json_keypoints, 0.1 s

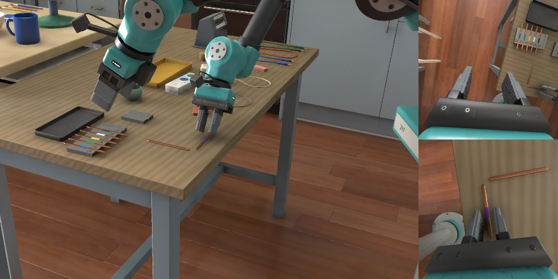R 699 -32 829, 21 50 -84, 92 -38 1, 22. L 877 250 1024, 43 -17 -89, -35 -94 1, 60. Camera 711 1124 1370, -1 -90 -44, -100 0 4
{"right": {"points": [673.3, -92.1, 929.9, 679.6, -24.1, 829.0, 718.5, -40.4, 829.3]}, "left": {"points": [825.1, 270.4, 1130.4, 863.1, 212.6, 1024.6, 890.9, 287.1, 1023.8]}}

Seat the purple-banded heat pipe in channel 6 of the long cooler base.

{"right": {"points": [672.3, -91.2, 921.9, 677.9, -23.2, 821.0, 717.0, -39.1, 821.3]}, "left": {"points": [825.4, 270.6, 1130.4, 863.2, 212.5, 1024.6, 891.1, 287.0, 1023.6]}}
